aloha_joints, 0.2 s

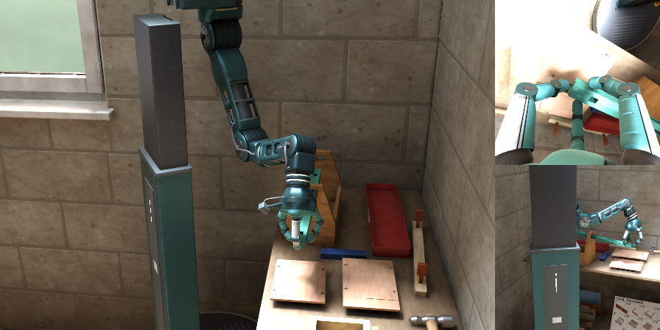R joints 84 26 88 -21 -86 -142, 108 -477 158, 8 6 -99, 57 82 10, 38, tips 0 -24 149, 25 14 151, -26 15 151. Torso joints 777. Base. Camera -508 -1660 921, 34 86 -38, 93 -38 -1
[1.459, 0.459, 1.528, -0.361, -1.499, -2.477, 0.26, 0.000, -0.024, 0.149, 0.025, 0.014, 0.151, -0.026, 0.015, 0.151, 0.777, 0.000, 0.000, 0.000]

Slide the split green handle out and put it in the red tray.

[1.459, 0.459, 1.528, -0.361, -1.499, -2.477, 0.30, 0.000, -0.030, 0.152, 0.027, 0.015, 0.152, -0.027, 0.015, 0.152, 0.777, 0.000, 0.000, 0.000]
